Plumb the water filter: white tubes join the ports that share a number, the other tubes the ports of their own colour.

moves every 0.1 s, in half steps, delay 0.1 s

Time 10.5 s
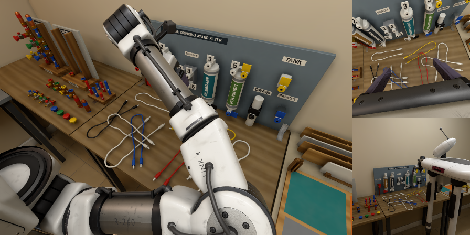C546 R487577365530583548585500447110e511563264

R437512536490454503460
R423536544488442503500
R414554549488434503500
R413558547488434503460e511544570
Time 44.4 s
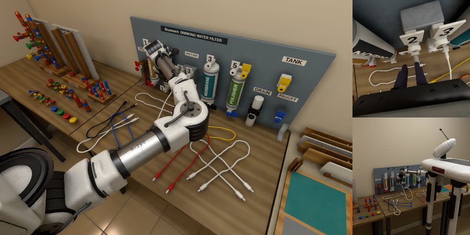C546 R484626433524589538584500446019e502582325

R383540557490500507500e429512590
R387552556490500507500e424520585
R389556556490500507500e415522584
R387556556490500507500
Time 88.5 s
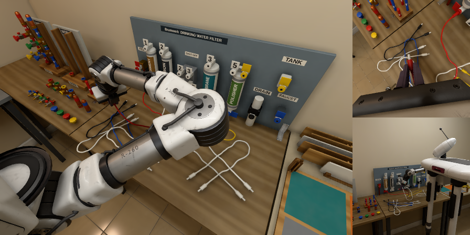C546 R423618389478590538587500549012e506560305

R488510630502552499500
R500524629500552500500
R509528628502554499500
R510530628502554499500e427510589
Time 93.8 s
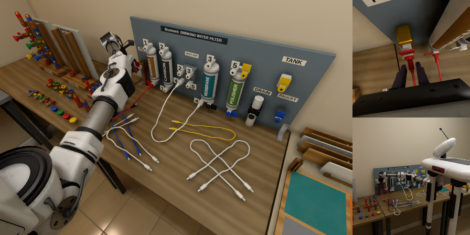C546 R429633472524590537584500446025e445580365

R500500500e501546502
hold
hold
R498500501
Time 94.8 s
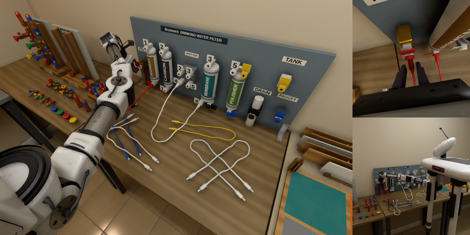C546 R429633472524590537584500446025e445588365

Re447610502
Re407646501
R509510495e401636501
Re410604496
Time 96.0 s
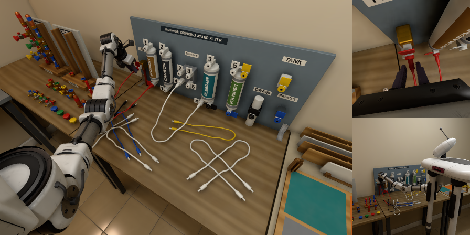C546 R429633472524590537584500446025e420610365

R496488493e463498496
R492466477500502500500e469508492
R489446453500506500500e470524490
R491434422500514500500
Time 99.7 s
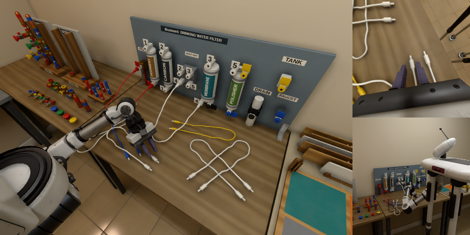C546 R464661348533589468430500428025e369638328

R500542500
R500522500500500500500
hold
hold
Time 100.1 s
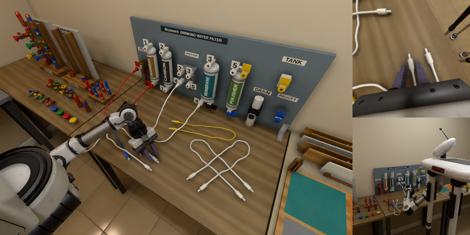C546 R464668348533589468430500429025e369641325

R500500500
hold
hold
R500500500500500500475
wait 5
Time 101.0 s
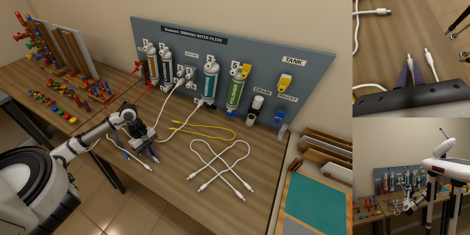C546 R464668348533589468430500429012e369641325

R501484502500498500500
R499456502498494499500
R497436518497478497500
R492434546496456495500
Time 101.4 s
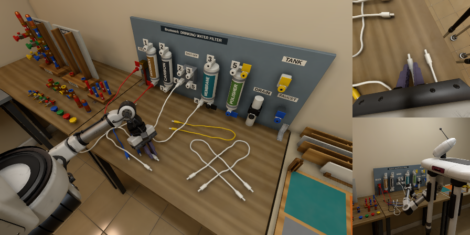C546 R464663349535588468432500426012e369640326

R488446576497440497500
R484464598498436499500
R480478609500438500500e491484505
R480486615500438500500e494482510
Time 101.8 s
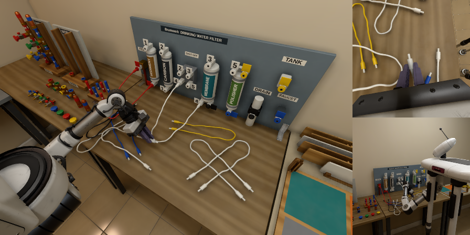C546 R462653364546587483466499406012e367638326

R483490617501438502500
R487496618501438504500
R491498619501438504500
R491500619501436502500
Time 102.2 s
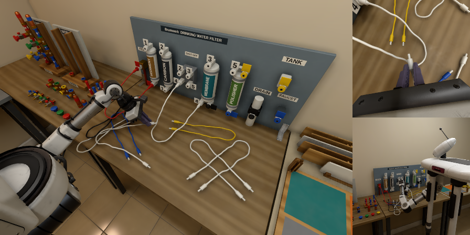C546 R458652388548588503508499400012e367635330

R497502617502436501500
R503504615502434501500e530482540
R509506614501436502500e536478546
R513508613500436500500e545480550
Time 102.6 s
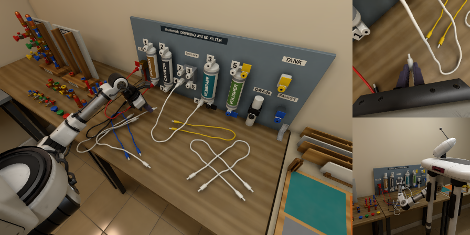C546 R458652411541588523551499414012e373632337

R521510613502440499500e556480553
R530508608502446501500
R532506593502460501500
R530504571502476501500
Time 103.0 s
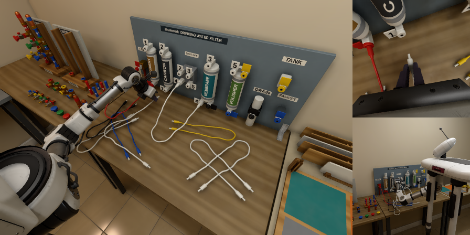C546 R462653433529588537580499440012e383627347

R521502544
hold
R503502503500500500500
hold
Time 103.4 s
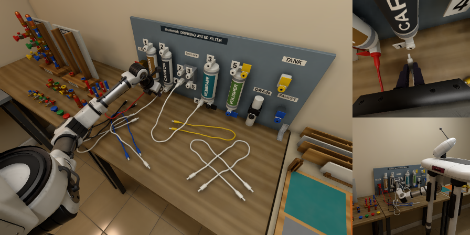C546 R465653441526588540584500445012e391624353

hold
R502500499
hold
hold
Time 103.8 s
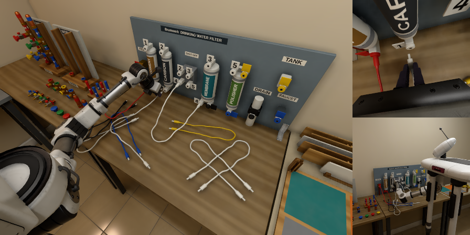C546 R465654441526588540584500446012e391624353

hold
R510500499
R519498501500498500500
R520498505
R511500509
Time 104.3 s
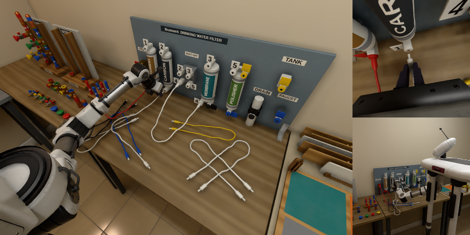C546 R468654441526588540584500446012e392624353

R507500510
R507500510
R507500510
R505500509
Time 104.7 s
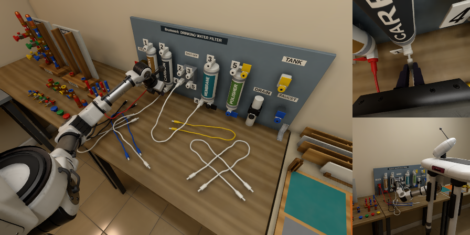C546 R469654443525588540584500446012e395623355

R504500505
R503500503
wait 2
R508500512
R514500521
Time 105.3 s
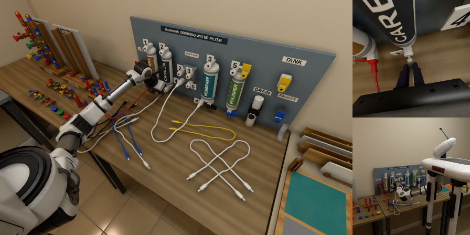C546 R469654444525588540584500446012e396623355

R518500526
R521500530e523484514
R518500526
hold
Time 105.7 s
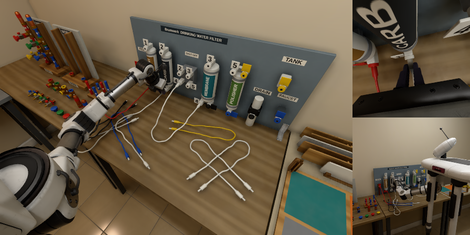C546 R471654446524590537584500446012e399620358

R511500518
R504500507
R502500501
R499500498
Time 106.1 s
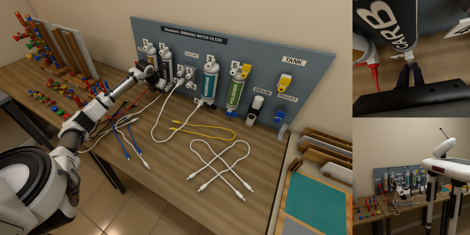C546 R471654446525589538584500446012e398620358

hold
hold
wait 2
R499500498500500500513
hold
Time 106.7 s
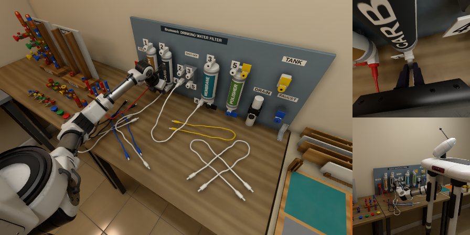C546 R471654446525588540584500446012e397622357

hold
hold
R499500498
hold
R495488491500504500500
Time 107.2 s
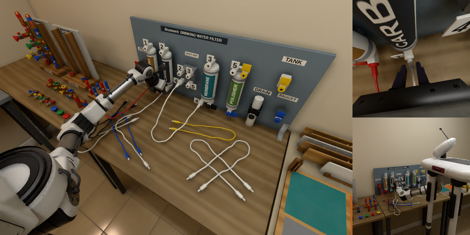C546 R471653445525588540584500446025e397622356

R488464472500510500500
R479448446502524499500e452496482
R475450418501544498500e434502471
R474466397500558500500e431512461
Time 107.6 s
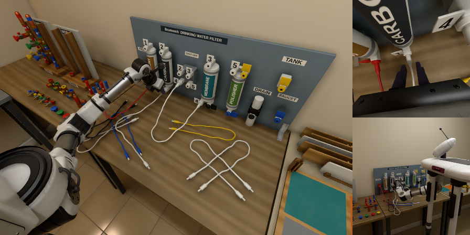C546 R469648440529588539580500440025e392621355

R477480386500566500500e438522455
R481492381500568500500e446524455
R483502378498566501500e452524455
R484506376498564501500e459524455
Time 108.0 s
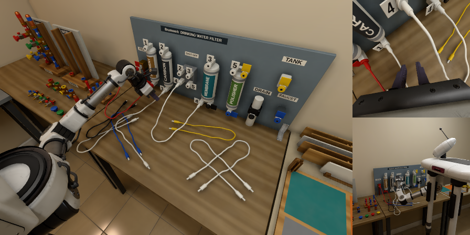C546 R464643418542588524548501413025e379625346

R486510373498564501500e463524456
R485512371498564501500e467524457
R485512371499564502500e472522460
R485512371499564502500e477520463
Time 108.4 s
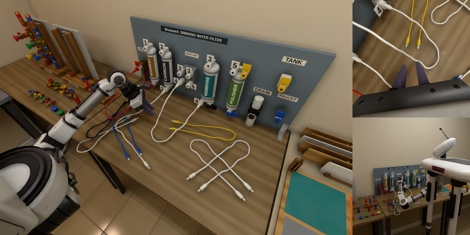C546 R461644394547588504507501400025e371630337

R485512371499562502500e480520464
R485514371498562501500e471500469
R487514371498562501500e463484473
R486516375499564502500e462468482
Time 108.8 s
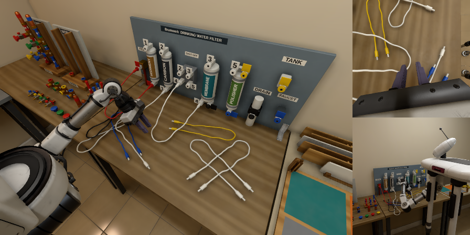C546 R459647368544588485466501406025e366633330

R486520381501562502500e467468484
R488526406498554501500e480482489
R491530438498542501500
R496524470498528501500
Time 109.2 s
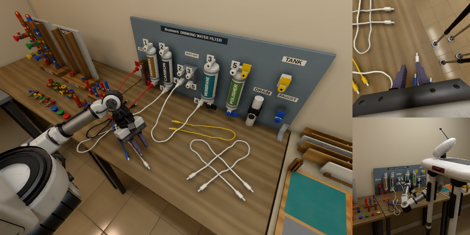C546 R456651345533589469431501427025e360628326

R499514488
hold
hold
hold
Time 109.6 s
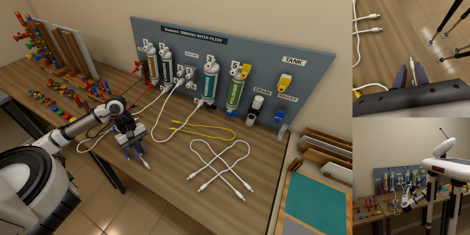C546 R455654341529589464423500437025e360629326

hold
R500520500500502500500
R502540501
R502556501
R501558502
